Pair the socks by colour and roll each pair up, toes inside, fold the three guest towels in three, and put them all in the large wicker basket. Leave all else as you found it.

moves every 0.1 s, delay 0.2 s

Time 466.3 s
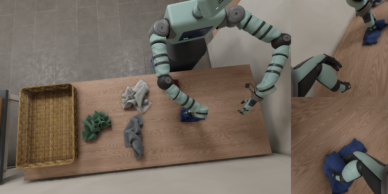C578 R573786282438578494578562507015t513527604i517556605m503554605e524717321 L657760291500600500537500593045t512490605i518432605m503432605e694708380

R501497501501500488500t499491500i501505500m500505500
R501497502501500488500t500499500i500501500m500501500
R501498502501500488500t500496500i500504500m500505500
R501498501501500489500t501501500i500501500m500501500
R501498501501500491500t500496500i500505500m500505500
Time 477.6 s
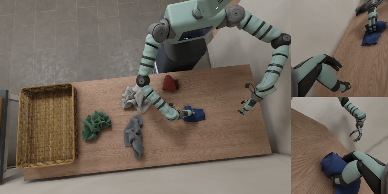C578 R578790283535594504593465508025t513524603i517561605m504564605e495744332 L657760291500600500537500593045t512490605i518432605m503432605e694708380

R499499501500501495500t501505499
R499499501500500495500t501505499i500495499m500496500
R499499501500500495500t501505499
R499499501500500495500t500505499m500497500
R499499501501500494500t500506498i500495499m500497499
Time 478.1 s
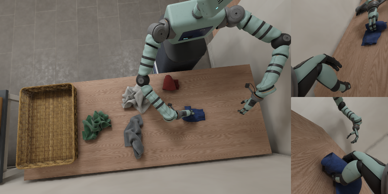C578 R577790283544590504589456508018t513527603i517557605m504559605e494748334 L657760291500600500537500593045t512490605i518432605m503432605e694708380

R499500502501500494500m500497499
R499499502500500494500e507512506
R499499501500500495500t500505499
R499499501500500497500
hold
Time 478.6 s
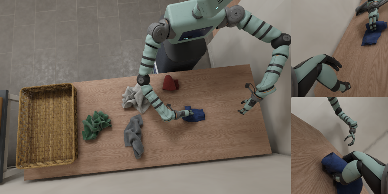C578 R577790283553585505584447507017t513528603i518557605m504558605e496753337 L657760291500600500537500593045t512490605i518432605m503432605e694708380

Ri500495499
hold
Rm500497499
hold
Rt501506498
hold
hold
R501498501
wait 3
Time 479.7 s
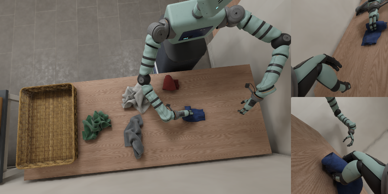C578 R578790283554584505583445507016t513529603i518556605m504558605e496753337 L657760291500600500537500593045t512490605i518432605m503432605e694708380

R500497502500500502500
R499495502500500506500
R499492501499500510500
R500491501498500513500
R499492501498500514500
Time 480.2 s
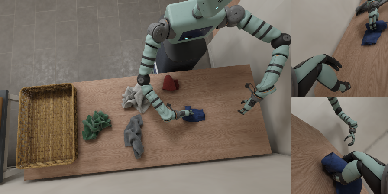C578 R577789283547588504588453507016t513528603i518556605m504558604e495750336 L657760291500600500537500593045t512490605i518432605m503432605e694708380

R499492501499500515500m500497500
R500493501499500515500
R500493502499500514500t500506499
R499494502499500514500i500495499
R500494501499500514500
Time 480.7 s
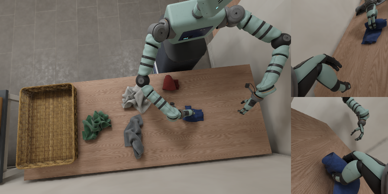C578 R576786283521598502597479508016t514528603i518556605m503557605e495739330 L657760291500600500537500593045t512490605i518432605m503432605e694708380

R500495501499500515500t500507498i500495499m500497499
R499495501499500515500t500508498i500494499
R499495501499500514500
R500496502499500514500
R500497502499500515500m500497500
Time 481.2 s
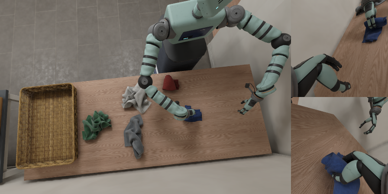C578 R575784283493600500599507508015t514528604i518555605m503556605e500729325 L657760291500600500537500593045t512490605i518432605m503432605e694708380

R499497501498500515500
R499497501499500514500t500509497
R499497501499499514500i499494499m500496499
R499498501499499514500
R499498502499500515500
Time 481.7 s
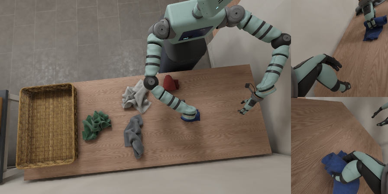C578 R574784283466594498594534508014t513528604i518554605m503555605e509722322 L657760291500600500537500593045t512490605i518432605m503432605e694708380

R499498502498500515500
R498499501498500514500i500494498
R498499501499500514500
R498499501499500515500
R498500502499500515500t500510497
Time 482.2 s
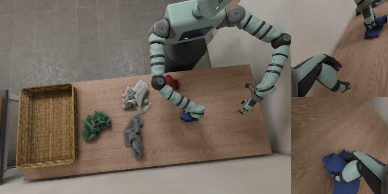C578 R573783283442581495581559507014t513528604i517554605m503555605e521718321 L657760291500600500537500593045t512490605i518432605m503432605e694708380

R499500502499500514500
R498502501498500514500
R497503501498500515500
R498504502499500515500
R498505502499500513500
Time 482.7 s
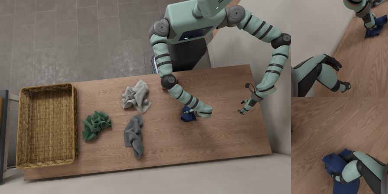C578 R572785283421561494561579505013t513528604i517553605m503554605e535719324 L657760291500600500537500593045t512490605i518432605m503432605e694708380

R498504501499499511500
R498502502499499508500
R498500502499500504500
hold
R497499502
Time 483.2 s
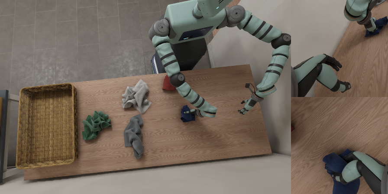C578 R571786283412546493546589504013t513528604i517553605m503554605e546723328 L657760291500600500537500593045t512490605i518432605m503432605e694708380

hold
hold
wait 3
R499498502500500497500
R500498502500500494500
R500498502501500490500
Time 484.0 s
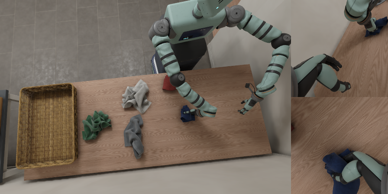C578 R571787283412547493547588504013t513528604i517553605m503554605e545723327 L657760291500600500537500593045t512490605i518432605m503432605e694708380

R500497502501500487500
R501496502501500486500t500507498i500496499
R501497502501500487500t500499500i501500500m500501500
R501497502501500487500t499495500i500502500m500502500
R501496502501500487500t499494500i500503500m500502500
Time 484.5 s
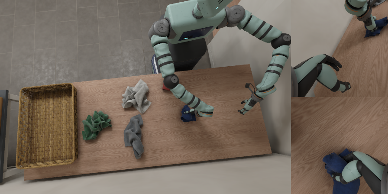C578 R573786284424565494564576505014t513528604i517554605m503554605e533720323 L657760291500600500537500593045t512490605i518432605m503432605e694708380

R501497501501500487500t499494500i500504500m500504500
R501497501501500487500t500495500i500504500e483501498
R501497501502500486500t500494500i500505500m500504500
R500497501502500486500t500496500
R500498502501500487500i500503500m500503500
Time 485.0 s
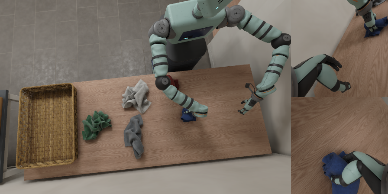C578 R575786284442581495581558507027t513519604i518559605m503559605e521720322 L657760291500600500537500593045t512490605i518432605m503432605e694708380

R501498502501500488500t500498500i500502500m500503500
R502497501501500489500t500498500i500502500m500503500
R501498501501500491500t500498500i500502500m500503500
R502498501500500493500t500497500i500503500m500503500
R502499501500500494500
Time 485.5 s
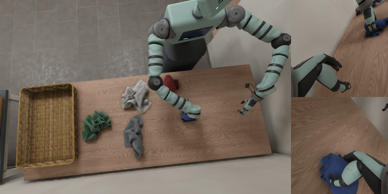C578 R576786284462593497592538508036t512515604i518564605m503564605e512723322 L657760291500600500537500593045t512490605i518432605m503432605e694708380

R502498501500500496500t500496500i500504500m500504500
R503499502t500498500i500502500m500502500
R503500502500500499500t500496500i500504500m500504500
R503500501500500500500t500498500i500502500m500502500
R504501501500500504500t500495500i500505500m500505500
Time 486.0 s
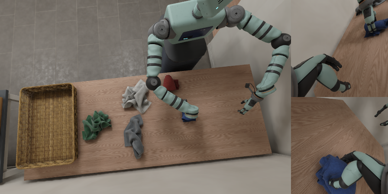C578 R578786284469595497595531508044t512511604i518568605m503568605e511725323 L657760291500600500537500593045t512490605i518432605m503432605e694708380

R504502502499500508500t501498500i500502500m500502500
R504501502499500510500t501498500i500502500m500502500
R504500502500500509500t500501500i500499500m501500500
R503499501499500507500t500506500i500496500m500498500
R502498501499500505500t500510500i500494500m500497500
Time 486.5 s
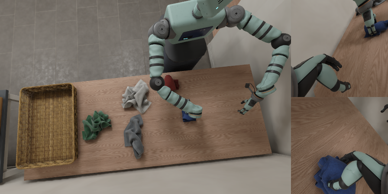C578 R580787284458591497591542508051t513507604i518571605m503571605e520723322 L657760291500600500537500593045t512490605i518432605m503432605e694708380

R502498502499500505500t501513499i500492500m500496500
R502499501499500505500t501511499i500493500m500496500
R503499501500500505500t500509498i500493499m500495499
R503499502500500506500t500507499i500494499m500494499
R503499502499500507500t500506499i500494499m500495499
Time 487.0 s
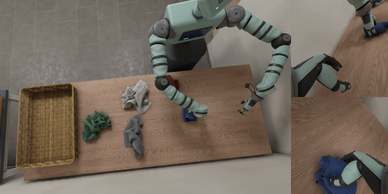C578 R582787284449586496586551508032t514520604i518563605m503567605e526722322 L657760291500600500537500593045t512490605i518432605m503432605e694708380

R502499501499500506500m500496500
R502499501499500505500m500497500
R501499502499500504500t500501500i500499500
Rt500500501m500499501
Rt500499501i500500501
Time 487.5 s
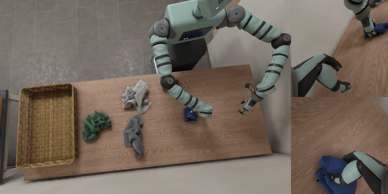C578 R584788285440580495579560507022t513524603i518558604m503560604e534722323 L657760291500600500537500593045t512490605i518432605m503432605e694708380

hold
Rm500499500
Rt500501500
hold
hold
R498499501t500501500
hold
hold
R498498501
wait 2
R499499506
R499499512
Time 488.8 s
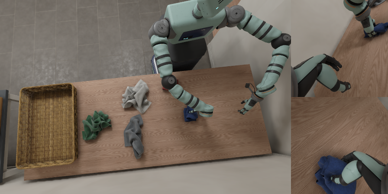C578 R583788285439579495579561507025t513521605i518558605m503559605e534722323 L657760291500600500537500593045t512490605i518432605m503432605e694708380

R499498517
R500498521e492495498
R500498523
R500498523501500500500
R500499523
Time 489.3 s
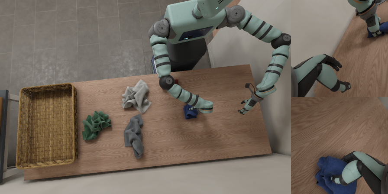C578 R584788292439579494579561506025t513521605i518558605m503559605e528719322 L657760291500600500537500593045t512490605i518432605m503432605e694708380

R500499523
R500498523
R500498523
R501499523
R501499522
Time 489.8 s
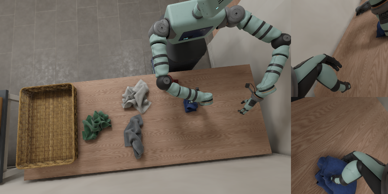C578 R584787305439579495579561507025t513521605i518558605m503559605e525718322 L657760291500600500537500593045t512490605i518432605m503432605e694708380

R500498523
R500498523
R500499522
R501499522
R501499523
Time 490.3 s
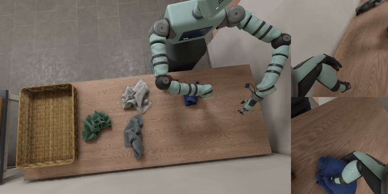C578 R585787317439579495579561507025t513521605i518558605m503559605e524716321 L657760291500600500537500593045t512490605i518432605m503432605e694708380

R500499523
R500498522
R501498522
R501498523
R500499523
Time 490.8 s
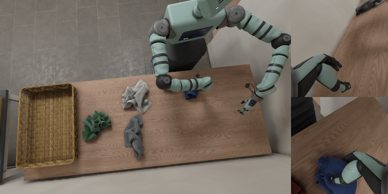C578 R586787329439579495579561507025t513521605i518558605m503559605e526715321 L657760291500600500537500593045t512490605i518432605m503432605e694708380

R500499523
R501499522
R501498517
R500498512
R499499507
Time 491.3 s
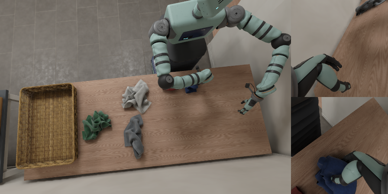C578 R587787341439579495579561507025t513521605i518558605m503559605e529714322 L657760291500600500537500593045t512490605i518432605m503432605e694708380

hold
hold
hold
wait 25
R500498501500500496500t500500499
R500498501500500491500t500499500i500501500 L498498501
